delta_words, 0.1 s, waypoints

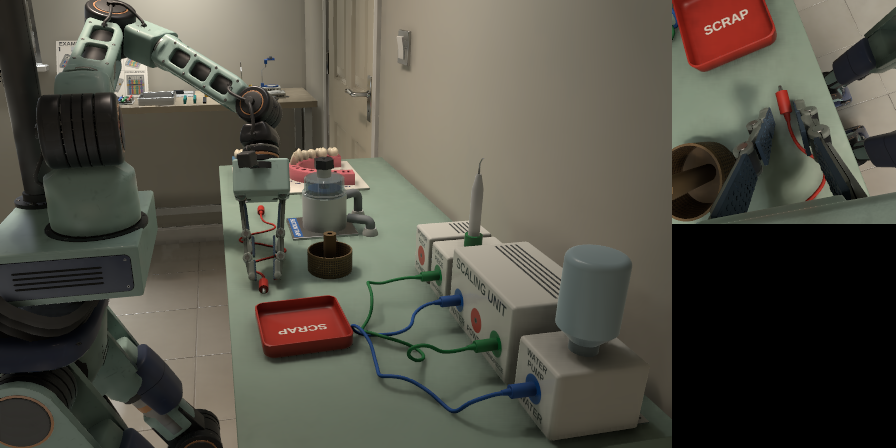R -121 420 906, 5 85 -52, -99 -1 -11, 28. Base. Camera 450, 0 35 94, 100 0 0

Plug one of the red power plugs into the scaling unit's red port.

R right 0 tipaway 0 open 4 B500500500
